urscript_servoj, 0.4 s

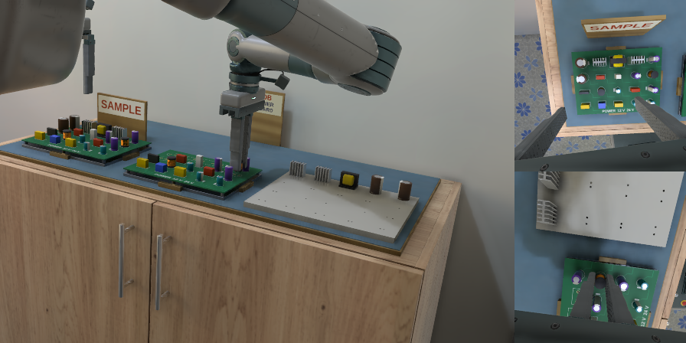R joints 64 37 -79 99 69 -89 -24, 594 -195 58, 0 0 -100, -100 10 0, 19. L joints 66 44 -63 100 74 -102 50, 617 284 169, 0 0 -100, 0 -100 0, 128. Torso joints 776. Base. Camera -573 -622 446, 90 30 -31, 33 -94 8
servoj([1.1203, 0.6489, -1.3736, 1.7330, 1.2072, -1.5446, -0.4182]) # right
rq_move(216) # right
servoj([1.1464, 0.7692, -1.0993, 1.7409, 1.2953, -1.7772, 0.8709]) # left
rq_move(0) # left
set_torso([0.776])
set_base([0.000, 0.000, 0.0000])

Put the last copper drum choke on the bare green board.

servoj([1.1144, 0.6466, -1.3749, 1.7306, 1.2019, -1.5414, -0.4090]) # right
rq_move(223) # right
set_base([0.000, 0.000, 0.0003])
